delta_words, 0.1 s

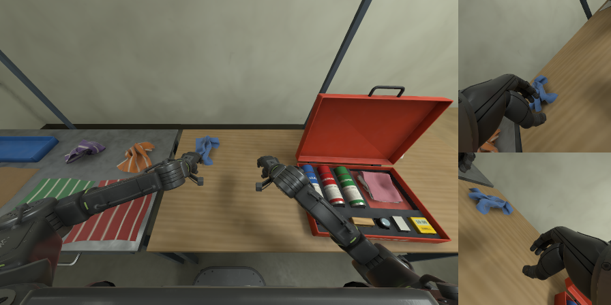R 131 510 349, -4 97 25, -16 -26 95, 30, tips 13 18 105, 18 60 105, 4 61 105, -10 61 102, -23 63 91. L -127 510 368, 4 97 25, -18 26 -95, 30, tips 12 -18 104, 18 -61 105, 3 -61 105, -10 -61 102, -23 -63 91. Base. Head 0 49. Camera 636, 0 75 66, 100 0 0

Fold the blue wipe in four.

R right 0 tipaway 0 open 1t500500500i500501500m500500500r500500500l500500500 L right 0 tipaway 0t500500500i500500500m500500500r500500500l500500500 B503508500 E501500
